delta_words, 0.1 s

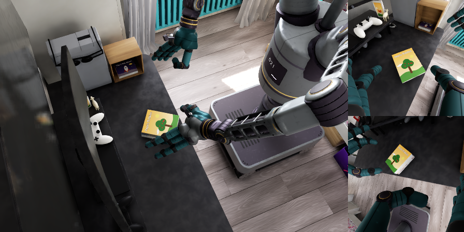R 34 1415 940, -21 77 -60, -55 41 73, 102, tips 0 34 167, 37 164 206, 0 164 206, -37 164 206. L 15 1436 675, -60 68 42, 59 2 81, 165, tips 0 98 232, 37 -164 206, 0 -95 235, -37 -164 206. Camera 1602, 1 90 44, 100 -2 0

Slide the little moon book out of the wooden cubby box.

R left 7 down 5 near 15 tipright 5 open 1t500500500i500500500m500500500r500500500 L right 9 up 7 near 10 tipaway 1 cw 5t500500500i500500501m500500500r500501501
